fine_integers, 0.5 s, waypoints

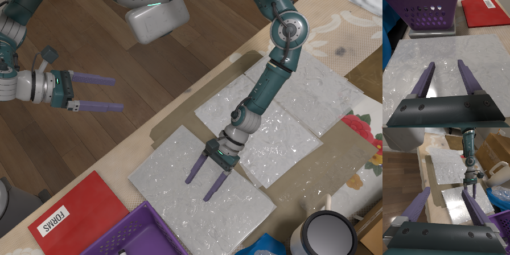R 324 -67 1014, -25 77 -59, 88 43 19, 80. L 481 122 792, 60 -52 -60, -66 -76 0, 58. Camera 707 218 1658, -42 -13 -90, -7 99 -11
32438,-6705,101429,-11387,-20370,-8012,8000,48108,12249,79213,23997,-8936,11943,5753

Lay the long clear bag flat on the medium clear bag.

32437,-6706,101427,-11387,-20369,-8013,8000,48069,12137,78631,23993,-8937,11951,5852
